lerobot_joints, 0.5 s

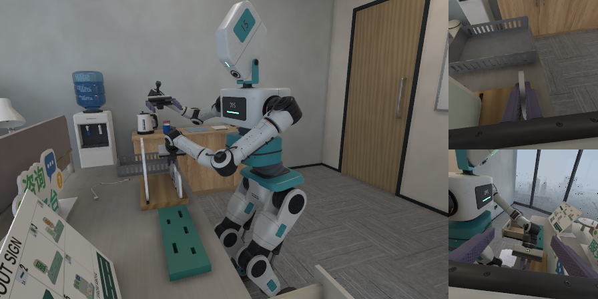R joints 14 70 17 92 -31 101 -59, 350 -323 1104, -1 97 -24, 100 0 -4, 128. L joints 52 -8 -67 79 -111 62 -31, 365 -282 822, -13 -73 -67, -98 18 0, 9. Torso joints 288. Base. Camera 729 978 1208, -46 -85 -24, -88 48 -2
{"right_j1.pos": 13.8, "right_j2.pos": 70.4, "right_j3.pos": 17.0, "right_j4.pos": 92.1, "right_j5.pos": -30.9, "right_j6.pos": 101.0, "right_j7.pos": -58.7, "right_grip.pos": 100, "left_j1.pos": 52.3, "left_j2.pos": -7.6, "left_j3.pos": -67.0, "left_j4.pos": 78.6, "left_j5.pos": -110.7, "left_j6.pos": 62.2, "left_j7.pos": -30.9, "left_grip.pos": 7, "t1.pos": 287.7, "forward.pos": 0.0, "left.pos": 0.0, "turn_left.pos": 0.0}

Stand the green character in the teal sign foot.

{"right_j1.pos": 13.8, "right_j2.pos": 70.4, "right_j3.pos": 17.1, "right_j4.pos": 92.1, "right_j5.pos": -30.9, "right_j6.pos": 101.0, "right_j7.pos": -58.7, "right_grip.pos": 100, "left_j1.pos": 54.9, "left_j2.pos": -7.9, "left_j3.pos": -65.8, "left_j4.pos": 80.5, "left_j5.pos": -109.9, "left_j6.pos": 64.5, "left_j7.pos": -28.1, "left_grip.pos": 0, "t1.pos": 287.7, "forward.pos": -0.2, "left.pos": 0.0, "turn_left.pos": 0.0}
